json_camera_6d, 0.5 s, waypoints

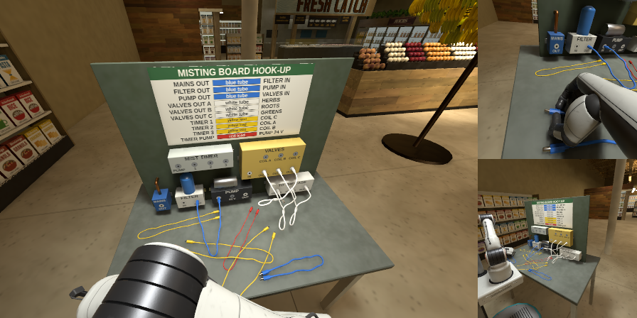R -417 478 704, -44 60 67, 38 -55 74, 1, tips 24 49 154, 26 81 157, 9 61 105, -14 57 94, -30 56 84. Base. Camera 1584, 0 -81 -59
{"arm": {"position": [-0.417, 0.478, 0.704], "rotation": [-0.812, -0.584, -0.009, 0.384, -0.546, 0.745], "gripper": 0.001, "thumb": [0.024, 0.049, 0.154], "index": [0.026, 0.081, 0.157], "middle": [0.009, 0.061, 0.105], "ring": [-0.014, 0.057, 0.094], "little": [-0.030, 0.056, 0.084]}, "base": [0.000, 0.000, 0.000]}

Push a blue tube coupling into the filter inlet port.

{"arm": {"position": [-0.417, 0.481, 0.706], "rotation": [-0.812, -0.584, -0.009, 0.384, -0.546, 0.745], "gripper": 0.000, "thumb": [0.025, 0.053, 0.153], "index": [0.026, 0.077, 0.155], "middle": [0.009, 0.061, 0.096], "ring": [-0.014, 0.058, 0.086], "little": [-0.029, 0.057, 0.078]}, "base": [0.000, 0.000, 0.000]}
